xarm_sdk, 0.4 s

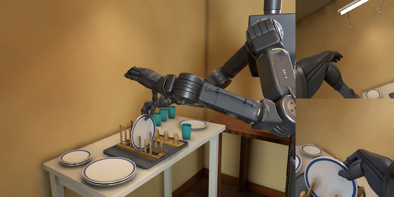R 599 58 985, 39 20 -90, 91 -19 36, 3, tips 14 30 105, 18 46 106, 6 45 104, -10 42 101, -23 50 91. L 420 452 1219, 67 -46 -58, -65 1 -76, 81, tips 13 20 98, 18 -99 98, 4 -100 100, -11 -100 96, -24 -97 79. Base. Camera 49 1237 1386, 40 -89 -23, -91 -40 -3
right.set_servo_cartesian([599.3, 57.5, 985.0, 158.4, -15.2, 83.9])
right.set_gripper_position(28)
right.move_thumb(14.2, 30.3, 104.7)
right.move_index(17.8, 46.2, 106.1)
right.move_middle(6.1, 44.8, 103.9)
right.move_ring(-10.3, 42.4, 100.6)
right.move_little(-22.5, 50.4, 90.8)
left.set_servo_cartesian([420.2, 451.7, 1218.9, -127.3, -17.2, -112.0])
left.set_gripper_position(850)
left.move_thumb(12.5, 20.5, 97.9)
left.move_index(17.9, -99.3, 97.8)
left.move_middle(3.6, -99.6, 99.6)
left.move_ring(-10.6, -99.9, 96.3)
left.move_little(-23.8, -97.0, 78.9)
base.move(0.0, 0.0, 0.0)

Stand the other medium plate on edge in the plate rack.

right.set_servo_cartesian([599.7, 57.8, 985.2, 158.4, -15.2, 83.9])
right.set_gripper_position(207)
right.move_thumb(13.2, 23.2, 104.8)
right.move_index(17.7, 55.3, 105.2)
right.move_middle(5.5, 55.2, 104.9)
right.move_ring(-10.1, 54.5, 101.6)
right.move_little(-22.5, 58.8, 91.8)
left.set_servo_cartesian([420.3, 451.7, 1218.9, -127.4, -17.2, -112.0])
left.move_index(18.0, -99.6, 97.6)
left.move_ring(-10.6, -100.7, 95.9)
left.move_little(-23.3, -97.5, 78.3)
base.move(0.1, 0.0, 0.0)
